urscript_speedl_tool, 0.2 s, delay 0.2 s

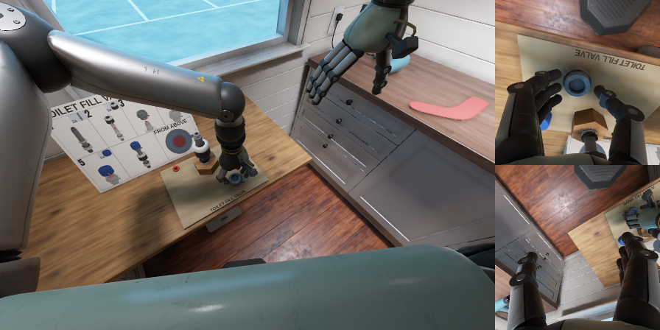R 220 226 361, 0 100 0, -99 0 -11, 126, tips 0 -75 145, 23 74 147, 0 74 147, -23 74 147. L -45 529 323, -1 100 1, -76 0 -64, 51, tips 0 36 145, 23 -33 147, 0 -33 146, -23 -33 147. Camera 1436, 0 82 57, 100 0 0

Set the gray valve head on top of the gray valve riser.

speedl(in_tool([0.000, 0.000, 0.000, 0.00, 0.00, 0.00]), a=5) # right
rq_move(0) # right
set_thumb([0.000, 0.000, 0.000]) # right
set_index([0.000, 0.000, 0.000]) # right
set_middle([0.000, 0.000, 0.000]) # right
set_ring([0.000, 0.000, 0.000]) # right
speedl(in_tool([0.004, 0.002, 0.003, 0.00, 0.00, 0.00]), a=5) # left
rq_move(207) # left
set_thumb([0.000, -0.050, -0.019]) # left
set_index([0.000, 0.027, -0.010]) # left
set_middle([0.000, 0.022, -0.009]) # left
set_ring([0.000, 0.026, -0.010]) # left
